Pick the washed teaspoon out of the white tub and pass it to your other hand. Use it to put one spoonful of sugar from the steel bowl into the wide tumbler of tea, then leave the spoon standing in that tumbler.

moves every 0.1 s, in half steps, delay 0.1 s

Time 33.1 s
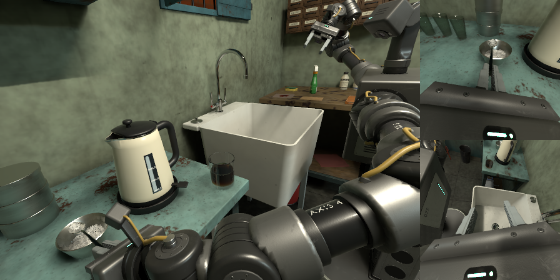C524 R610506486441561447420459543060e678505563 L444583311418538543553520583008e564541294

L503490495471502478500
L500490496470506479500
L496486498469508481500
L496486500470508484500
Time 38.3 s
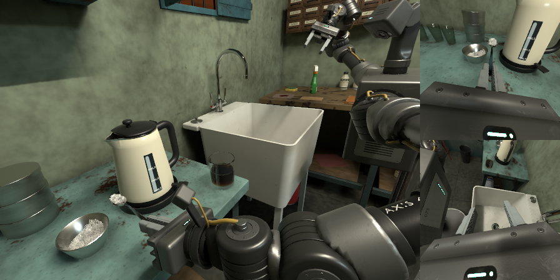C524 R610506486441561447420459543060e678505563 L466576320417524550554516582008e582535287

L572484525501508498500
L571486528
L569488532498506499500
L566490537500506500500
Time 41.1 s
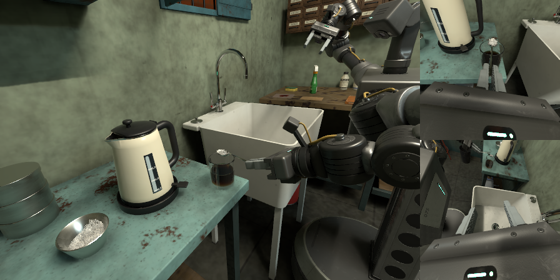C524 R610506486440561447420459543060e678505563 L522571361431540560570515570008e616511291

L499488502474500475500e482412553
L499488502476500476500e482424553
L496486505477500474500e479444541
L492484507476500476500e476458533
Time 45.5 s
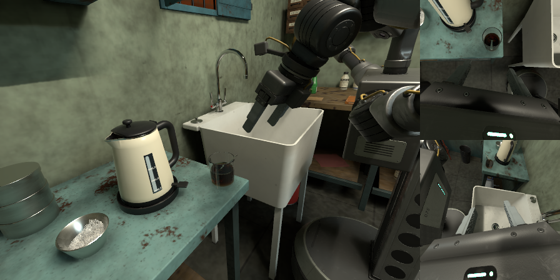C524 R610506486441561447420459543060e678505563 L527543357460586532576512564080e601502296

hold
hold
hold
hold
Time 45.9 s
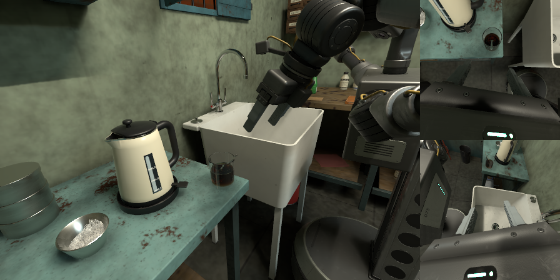C524 R610506486441561447420459543060e678505563 L527543357460586532576511564080e601503295

hold
hold
hold
hold
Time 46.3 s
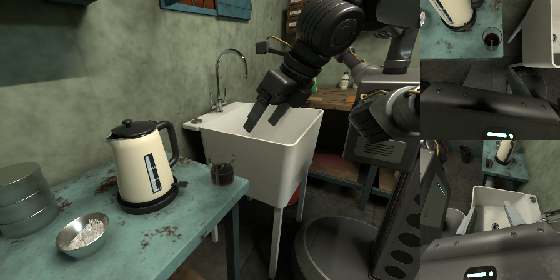C524 R610506486441561447420459543060e678505563 L527543357460586532576511564080e601502295

hold
hold
hold
hold
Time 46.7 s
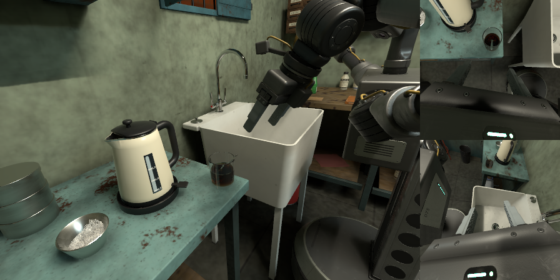C524 R610506486441561447420459543060e678505563 L527543357460586532576511564080e601502295

hold
hold
hold
hold
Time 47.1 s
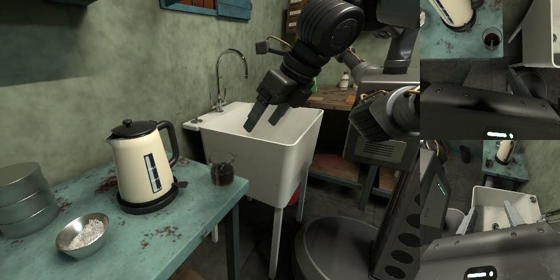C524 R610506486441561447420459543060e678505563 L527543357460586532576511564080e601502295

hold
hold
hold
hold
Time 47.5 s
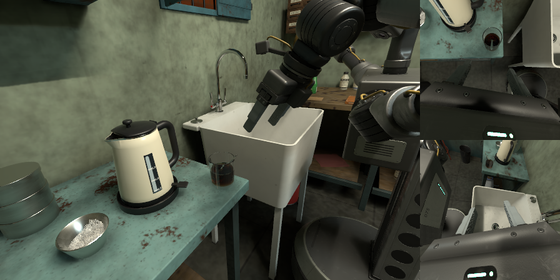C524 R610506486441561447420459543060e678505563 L527543357460586532576511564080e601502295

done
